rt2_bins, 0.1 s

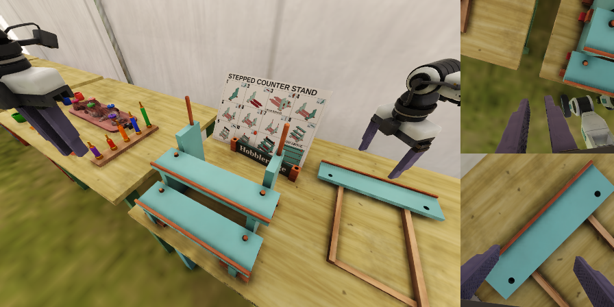R 547 -449 152, 3 -16 -99, -98 -20 0, 114. L 412 370 283, 0 1 -100, -4 -100 -1, 23. Base. Head 3 43. Camera 153 4 533, 72 4 -69, 5 -100 0

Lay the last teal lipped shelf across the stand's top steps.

0 127 122 123 127 128 114 28 128 128 128 128 128 128 208 128 128 128 128 128
